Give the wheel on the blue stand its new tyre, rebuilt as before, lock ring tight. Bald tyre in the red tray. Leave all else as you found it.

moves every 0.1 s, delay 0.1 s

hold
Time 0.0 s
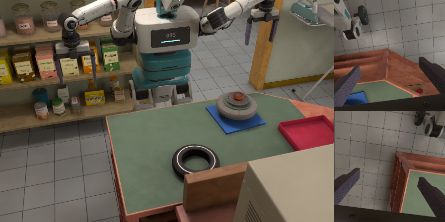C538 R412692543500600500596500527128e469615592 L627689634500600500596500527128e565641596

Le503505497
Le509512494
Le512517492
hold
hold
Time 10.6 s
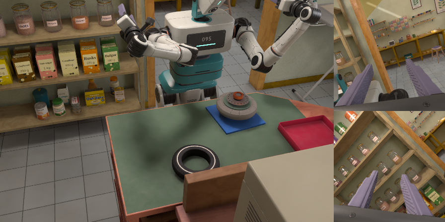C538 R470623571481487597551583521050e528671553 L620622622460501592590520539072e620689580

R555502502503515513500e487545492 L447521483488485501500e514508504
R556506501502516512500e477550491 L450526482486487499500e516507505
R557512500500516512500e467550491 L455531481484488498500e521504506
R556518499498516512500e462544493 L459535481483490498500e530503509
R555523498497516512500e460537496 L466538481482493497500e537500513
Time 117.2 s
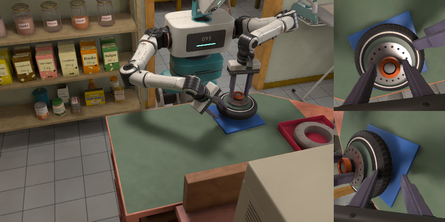C538 R568723532554576537438565456051e469685546 L588711546500600500403500476058e643643597

L500500500500446500500e494487505
R500503500 L500500500500450500500
R500504500 L500500499500469500500
R500506500 L500501499500493500500
R500508500 L500501500500522500500
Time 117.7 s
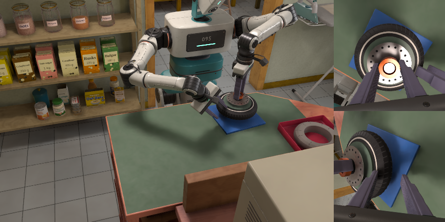C538 R568723532554576537438565456051e469685546 L588711545500600500448500415043e641638599

R500510500 L500501500500544500500
L501501500500553500500
L501501500500556500500
L501501500500556500500
L501501500500555500500e504509497
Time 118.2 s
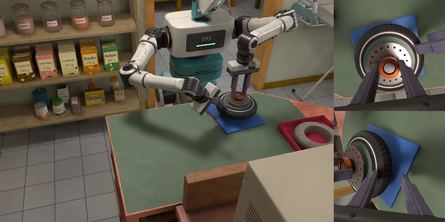C538 R568723532555575537439567457051e469686546 L588711545500600500400500493043e643644596

L501501500500555500500
L501501500500556500500
L501501500500556500500
L501501500500555500500
L501501500500555500500
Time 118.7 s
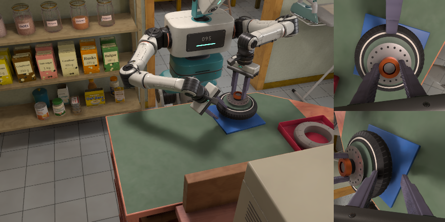C538 R568723532555575537439567457051e469686546 L588711545500600500444500583043e645650594

L501501500500555500500e502507499
L501501500500555500500
L501501500500555500500
L501501500500555500500
L501501500500555501500
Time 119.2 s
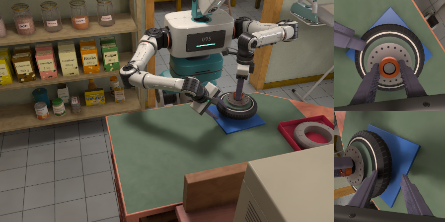C538 R568723532555575538439567457051e469686546 L588711546500600500543500590043e645655593

L501501500500555501500
L501501500500555500500e502505499
L501501500500555500500
L501501499500552501500
L501501499500532501500
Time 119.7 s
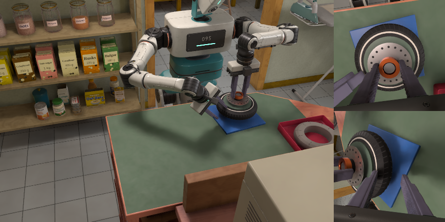C538 R568723532555575537439567457051e469686546 L588711546500600500600500509043e645658592

hold
hold
hold
L501501500500499501515
L501501500500498501500
L500501499500496500500
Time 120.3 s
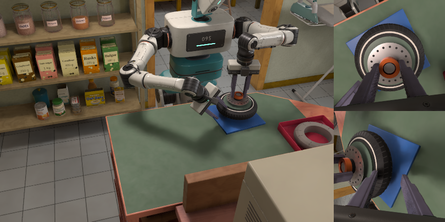C538 R568723532555575537439567457051e469686546 L588711546500600500600500502051e645659592

L500501499500492500500
L500500499500474500500
L501500499500456500500
L500500499500448500500e501491504
L500501500500446501500
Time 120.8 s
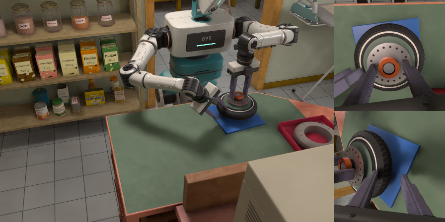C538 R568723532555575537439567457051e469686546 L588711546500600500582500557058e645657592

L500500500499446500500
L500500499500446500500
L500500499500446500500
L501501499500446500500
L501501499500446500500e499490504
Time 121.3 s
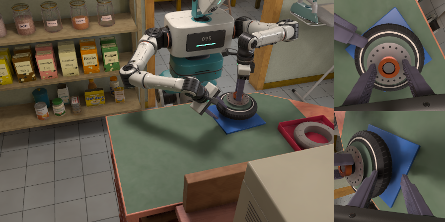C538 R568723532555575537439567457051e469686546 L588711546500600500504500600058e645654593

L500500499500445500500
L500500499500446500500
L501501499500446500500
L501501500500446500500
L500501500500446500500e498488505
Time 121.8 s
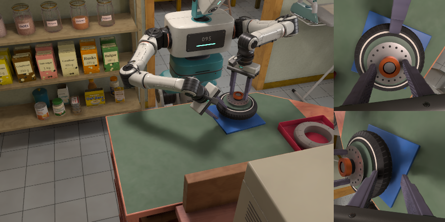C538 R568723532555575537439567457051e469686546 L589711546500600500416500554058e644649595

L500500499500446500500
L500500499500446500500
L500501499500446500500
L501501499500446500500
L501500499500446500500e495486506
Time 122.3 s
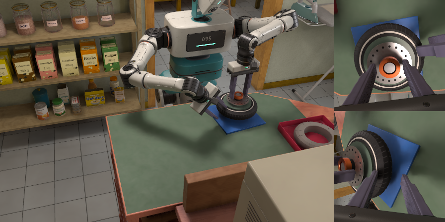C538 R568723532555575537439566457051e469686546 L588711546500600500415500447058e642642598

L500500500500446500500
L500500500500446500500
L501501499500446500473
L501501499500446500500
L500501499500450500500
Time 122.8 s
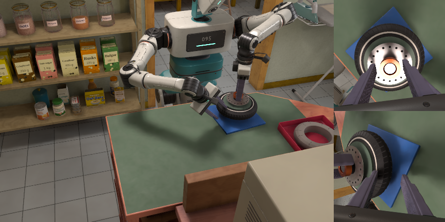C538 R568723532555575537439566457051e469686546 L588711546500600500492500400056e640636600

L500500499501469500500
L500500500501493500500
L500500500500522500500
L500500500500544500500
L500500500501553500500
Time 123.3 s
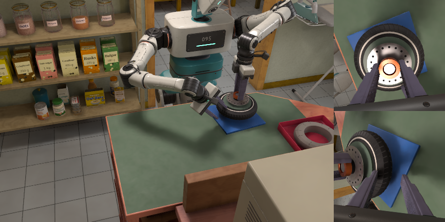C538 R568723532555575538439567457051e469686546 L588711545500600500506500400043e638634601

L500500500501555500500
L500500500500556500500e505510496
L500500501500556500500
L500500501500556500500
L501500501500556500500
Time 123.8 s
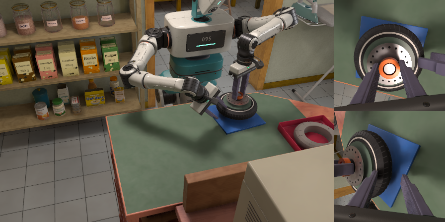C538 R568723532555575538439567457051e469686546 L588711545500600500417500444043e641641598

L501500501500556501500
L501500501500556501500
L501500501500556501500e505509498
L501500501500555501500
L501500501500555501500
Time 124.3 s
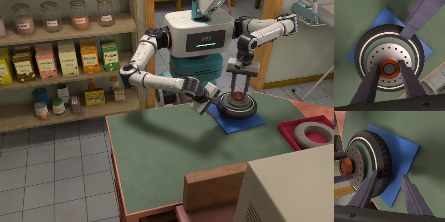C538 R568723532555575538439567457051e469686546 L588711545500600500415500552043e644648595

L502500501500552500500
L502500501500533500500
L502500501500512500500
hold
hold
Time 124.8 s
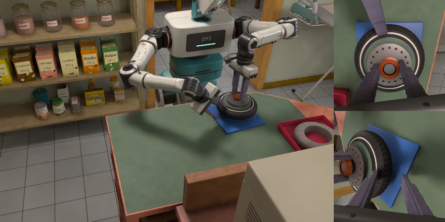C538 R568723532555575538439567457051e469686546 L588711545500600500450500587043e645651594

L502500500500523500500
L502500500500547500500
L502500500500555500500e502506499
L502500500500555500500
L502500500500555500500
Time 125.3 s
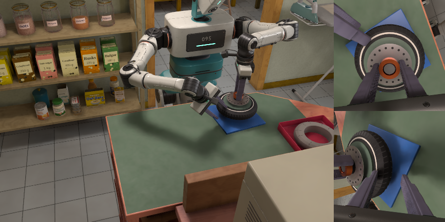C538 R568723532555575538439567457051e469686546 L588711546500600500513500599043e645653593

L502500500500557500500
L501500500500559500500
L501500500500559500500
L501501500500560500500e501505499
L501501499500559501500
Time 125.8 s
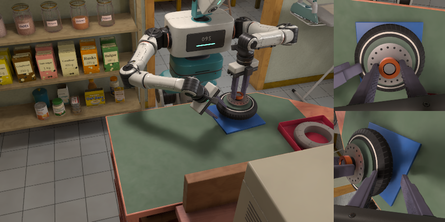C538 R568723533554575539440567456051e469686546 L588711546500600500595500530044e645658592

L501501499500558501500
L501501499500554501500
L500501499500533501500
L500501499500513501500
hold
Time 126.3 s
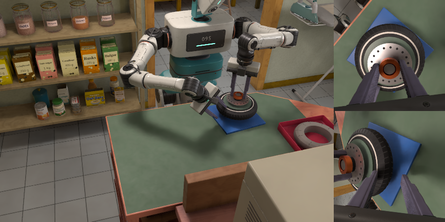C538 R568723533554575539440566456051e469686546 L588711546500600500592500461044e645661591

hold
L500501499500502500500
hold
L501501499500502501514
L501501499500500501500
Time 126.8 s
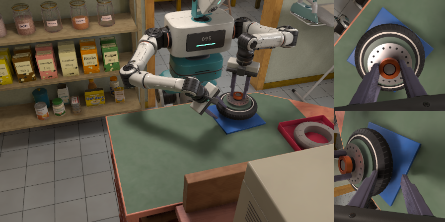C538 R568723533554575539439566456051e469686546 L588711546500600500592500461044e645661591

L501501499500499500500
L501501499500497500500
L501501499500485500500
L501501499500465500500
L500501499500452500500
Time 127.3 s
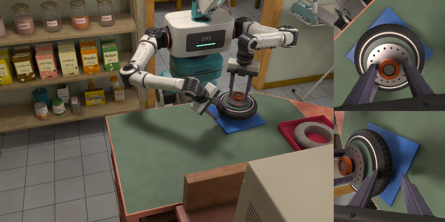C538 R568724532554575538439566456051e469686546 L588711546500600500598500479058e645660591

L500500499500449501500e501492503
L501500499500448501472
L501501499500448500500
L500501499500460500500
L500500499500481500500
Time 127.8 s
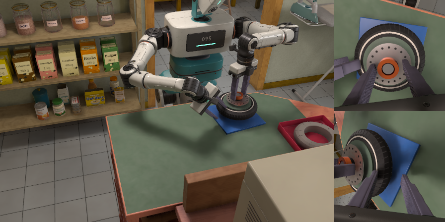C538 R568723532555575538439566456051e469686546 L588711545500600500570500571044e645657592

L502500500500507500500
L502500500500532500500
L502500500500549500500
L502500500500554500500e500503499
L501500500500555500500
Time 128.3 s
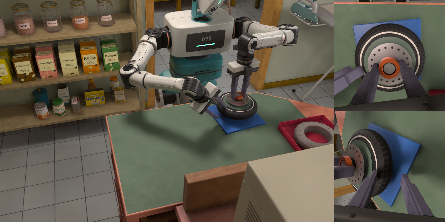C538 R568723533554575538440567456052e469686546 L588711546500600500597500524045e646658592

L501501499500556500500
L500501499500544500500
L500501499500522501500
hold
hold
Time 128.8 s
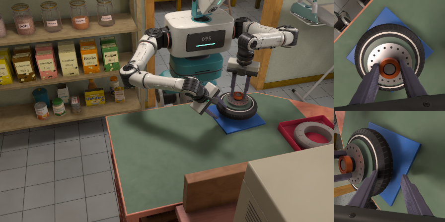C538 R568723533554575538439567456051e469686546 L588711546500600500594500466044e646660591

hold
hold
L501502499
L501502498
hold
hold
L501502498500502500528
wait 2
L501502499
